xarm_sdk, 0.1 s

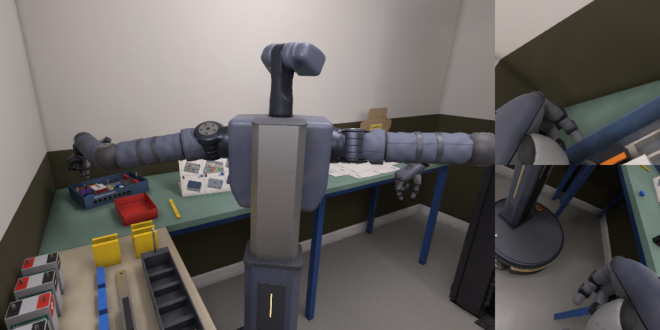R 286 -508 90, 3 -12 -99, -15 98 -13, 18, tips 15 24 124, 15 70 125, 7 44 73, -10 40 66, -21 39 60. L 286 873 101, 10 6 -99, -52 -84 -11, 12, tips 15 -28 124, 15 -66 125, 7 -42 71, -10 -41 63, -22 -40 57. Base. Camera -822 -13 547, 94 12 -31, 13 -99 1
right.set_servo_cartesian([286.3, -507.8, 89.8, -172.8, 0.4, -171.1])
right.set_gripper_position(161)
right.move_thumb(15.5, 23.7, 124.1)
right.move_index(14.9, 70.0, 125.3)
right.move_middle(6.6, 43.7, 73.5)
right.move_ring(-9.7, 39.9, 66.2)
right.move_little(-21.0, 39.4, 59.9)
left.set_servo_cartesian([285.9, 872.9, 101.2, -173.8, -3.2, -32.1])
left.set_gripper_position(104)
left.move_thumb(14.8, -27.6, 124.5)
left.move_index(15.4, -66.4, 125.2)
left.move_middle(6.6, -42.3, 71.3)
left.move_ring(-9.8, -40.9, 62.9)
left.move_little(-21.8, -39.7, 56.6)
base.move(0.0, 0.0, 0.0)

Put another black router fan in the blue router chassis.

right.set_servo_cartesian([286.3, -507.8, 90.0, -172.8, 0.4, -171.1])
right.set_gripper_position(162)
right.move_thumb(15.6, 24.5, 124.1)
right.move_index(15.2, 69.1, 125.3)
right.move_middle(6.6, 44.0, 72.9)
right.move_ring(-9.7, 39.9, 66.1)
right.move_little(-21.7, 39.5, 59.4)
left.set_servo_cartesian([285.9, 873.1, 101.0, -173.9, -3.2, -32.1])
left.set_gripper_position(108)
left.move_thumb(15.0, -28.1, 124.5)
left.move_index(15.4, -66.0, 125.1)
left.move_middle(6.6, -42.3, 73.3)
left.move_ring(-9.8, -40.9, 64.9)
left.move_little(-21.8, -39.7, 58.6)
